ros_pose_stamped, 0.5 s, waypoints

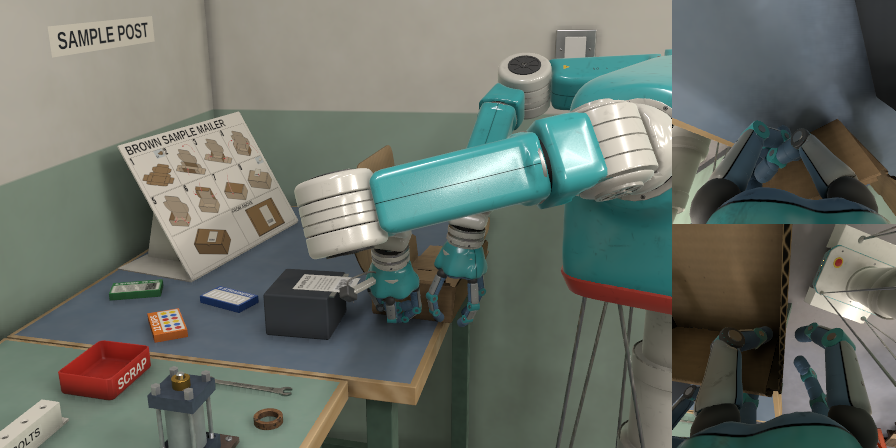R 328 108 19, 13 5 -99, -89 45 -9, 38, tips 0 -25 123, 25 0 123, 0 26 123, -25 0 123. L 399 178 11, 11 -24 -96, 89 45 -1, 0, tips 0 -24 79, -14 0 94, 0 0 109, -101 0 104. Base. Camera -244 1159 554, 58 -75 -30, -80 -60 -4
right_pose: {position: {x: 0.3282, y: 0.1077, z: 0.0194}, orientation: {x: -0.522, y: 0.850, z: -0.014, w: 0.067}}
right_gripper: {position: 0.0375}
right_thumb: {thumb_x: 0.0000, thumb_y: -0.0253, thumb_z: 0.1233}
right_index: {index_x: 0.0249, index_y: 0.0000, index_z: 0.1226}
right_middle: {middle_x: 0.0000, middle_y: 0.0256, middle_z: 0.1231}
right_ring: {ring_x: -0.0253, ring_y: 0.0000, ring_z: 0.1231}
left_pose: {position: {x: 0.3994, y: 0.1777, z: 0.0109}, orientation: {x: 0.518, y: 0.845, z: -0.073, w: 0.113}}
left_gripper: {position: 0.0000}
left_thumb: {thumb_x: 0.0000, thumb_y: -0.0242, thumb_z: 0.0791}
left_index: {index_x: -0.0145, index_y: 0.0000, index_z: 0.0942}
left_middle: {middle_x: 0.0000, middle_y: 0.0001, middle_z: 0.1094}
left_ring: {ring_x: -0.1008, ring_y: 0.0000, ring_z: 0.1038}
base: {forward: 0.0000, left: 0.0000, turn_left: 0.000}

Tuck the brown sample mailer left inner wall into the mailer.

right_pose: {position: {x: 0.3385, y: 0.1103, z: 0.0324}, orientation: {x: -0.503, y: 0.863, z: -0.005, w: 0.037}}
right_gripper: {position: 0.0221}
right_thumb: {thumb_x: 0.0000, thumb_y: -0.0175, thumb_z: 0.1234}
right_index: {index_x: 0.0180, index_y: 0.0000, index_z: 0.1230}
right_middle: {middle_x: 0.0000, middle_y: 0.0187, middle_z: 0.1231}
right_ring: {ring_x: -0.0184, ring_y: 0.0000, ring_z: 0.1232}
left_pose: {position: {x: 0.3966, y: 0.1827, z: 0.0056}, orientation: {x: 0.517, y: 0.849, z: -0.063, w: 0.088}}
left_thumb: {thumb_x: 0.0000, thumb_y: -0.0233, thumb_z: 0.0848}
left_index: {index_x: -0.0184, index_y: 0.0000, index_z: 0.0840}
left_middle: {middle_x: 0.0000, middle_y: 0.0125, middle_z: 0.0960}
left_ring: {ring_x: -0.0901, ring_y: 0.0000, ring_z: 0.1129}
base: {forward: 0.0002, left: 0.0000, turn_left: 0.000}
